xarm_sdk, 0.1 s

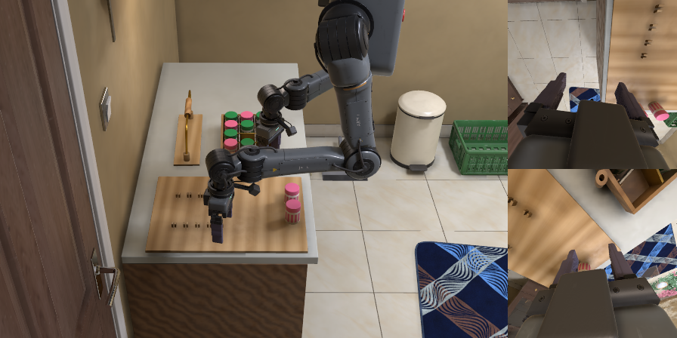R 254 -50 977, 0 0 -100, -37 -93 0, 59. L 311 344 1010, 0 0 -100, 0 -100 0, 94. Base. Camera -41 1628 2253, 16 -77 -62, -98 -21 1
right.set_servo_cartesian([254.1, -50.3, 976.5, 179.9, -0.2, -21.8])
right.set_gripper_position(534)
left.set_servo_cartesian([310.6, 344.3, 1010.4, -180.0, 0.0, 0.0])
left.set_gripper_position(850)
base.move(0.0, 0.0, 0.0)

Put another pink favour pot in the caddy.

right.set_servo_cartesian([218.8, -13.9, 976.5, 180.4, 0.1, -19.8])
left.set_servo_cartesian([310.2, 344.2, 1010.7, -180.0, 0.0, 0.0])
base.move(0.0, 0.2, 0.0)
